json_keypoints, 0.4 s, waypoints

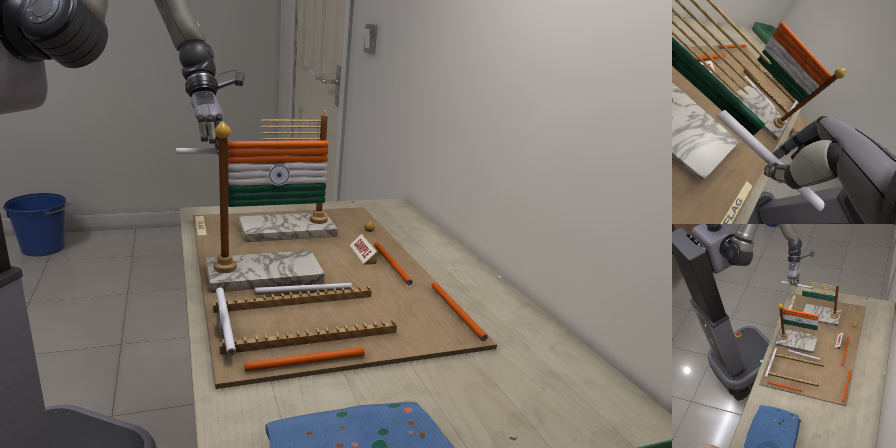R 281 -311 988, 4 -12 -99, -83 -55 3, 3, tips 13 27 105, 13 48 106, 5 37 61, -9 34 54. Base. Camera -643 -846 1257, 89 26 -37, 31 -95 6
{"arm": {"points": [275.5, -296.2, 1106.7, 290.3, -304.5, 987.4, 271.1, -317.2, 988.1], "thumb": [12.5, 26.9, 105.1], "index": [13.3, 48.3, 105.7], "middle": [5.4, 36.9, 61.1], "ring": [-8.5, 33.7, 53.9]}, "base": [0.0, 0.0, 0.000]}

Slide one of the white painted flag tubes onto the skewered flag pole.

{"arm": {"points": [232.9, -302.0, 1115.4, 250.7, -309.7, 996.6, 234.0, -320.7, 996.5], "thumb": [13.1, 30.3, 104.3], "index": [13.3, 45.8, 104.9], "middle": [5.3, 36.5, 61.3], "ring": [-8.5, 33.8, 53.8]}}
